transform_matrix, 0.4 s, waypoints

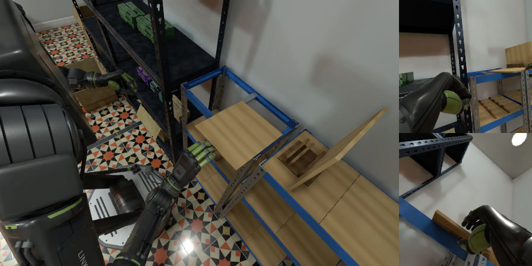R 355 -249 303, 98 5 -19, 18 8 98, 26, tips 15 26 124, 21 68 125, 4 68 125, -12 68 121, -28 69 109. L 281 153 286, 45 -67 -59, -79 1 -61, 0, tips 14 -42 123, 21 -51 125, 4 -49 125, -12 -51 122, -28 -53 110. Base. Camera 139 -453 828, 37 42 -83, 80 -60 5
right matrix: -0.062 0.181 0.982 0.355 0.995 0.083 0.048 -0.249 -0.072 0.980 -0.185 0.303; gripper: 0.026; thumb: 0.015 0.026 0.124; index: 0.021 0.068 0.125; middle: 0.004 0.068 0.125; ring: -0.012 0.068 0.121; little: -0.028 0.069 0.109
left matrix: -0.416 -0.792 0.446 0.281 -0.738 0.008 -0.674 0.153 0.531 -0.610 -0.588 0.286; gripper: 0.000; thumb: 0.014 -0.042 0.123; index: 0.021 -0.051 0.125; middle: 0.004 -0.049 0.125; ring: -0.012 -0.051 0.122; little: -0.028 -0.053 0.110
base: 0.000 0.000 0.000

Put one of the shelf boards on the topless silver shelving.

right matrix: -0.003 0.322 0.947 0.351 1.000 0.013 -0.001 -0.241 -0.013 0.947 -0.322 0.300; thumb: 0.016 0.026 0.124
left matrix: -0.416 -0.793 0.446 0.281 -0.739 0.008 -0.674 0.153 0.531 -0.610 -0.589 0.286; thumb: 0.014 -0.044 0.122; index: 0.021 -0.048 0.125
